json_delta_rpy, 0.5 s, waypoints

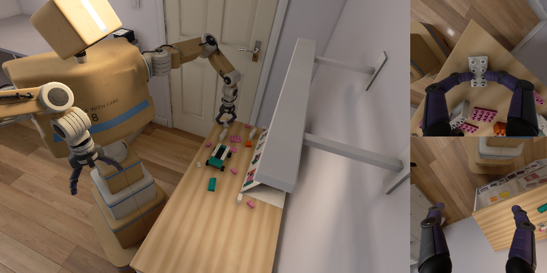R 283 -122 1043, 0 0 -100, 0 100 0, 126, tips 0 -74 146, 0 74 147. L 128 625 784, 0 0 -100, 37 93 0, 19, tips 0 18 129, 0 -17 130. Base. Camera 811 -146 1660, -53 48 -70, 63 77 5

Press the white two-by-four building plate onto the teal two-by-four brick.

{"right": {"position": {"x": 0.2, "y": 0.3, "z": 0.1}, "rotation": {"roll": 0.1, "pitch": -0.1, "yaw": 0.0}}, "left": {"position": {"x": -0.1, "y": 0.3, "z": 9.7}, "rotation": {"roll": 0.0, "pitch": 0.1, "yaw": 0.0}, "grip": 0.02, "thumb": {"thumb_x": 0.0, "thumb_y": -2.5, "thumb_z": -0.7}, "index": {"index_x": 0.0, "index_y": 4.6, "index_z": -1.9}}}
